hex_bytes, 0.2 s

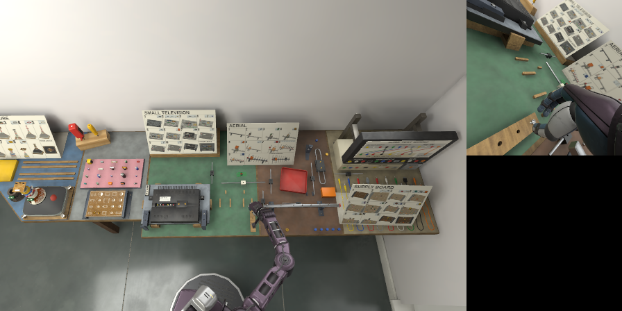R 134 1660 445, 0 100 -1, -51 1 86, 20, tips 13 23 105, 20 55 106, 5 56 105, -8 34 55, -18 33 50. Base. Camera 2472, 1 90 43, 100 -1 0

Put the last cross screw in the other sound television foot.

8037FC8AF800800800C34800800800800800800800800800800800800800800800800800800
